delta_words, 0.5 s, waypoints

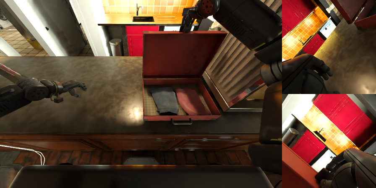R 221 174 566, 0 93 36, 0 -36 93, 9, tips 13 27 104, 18 50 105, 3 49 104, -10 48 103, -23 52 92. L -341 423 339, 7 98 16, -41 17 -90, 32, tips 13 -17 105, 17 -62 105, 3 -62 105, -10 -62 102, -23 -64 92. Base. Head 0 52. Camera 556, 0 79 61, 100 0 0

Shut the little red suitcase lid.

R down 2 away 3 tipaway 0 open 1t500500500i500500500m500500501r500499500l500499500 L down 1 away 2 tipaway 0 close 1t500501500i500500500m500499500l500500500 B482500500
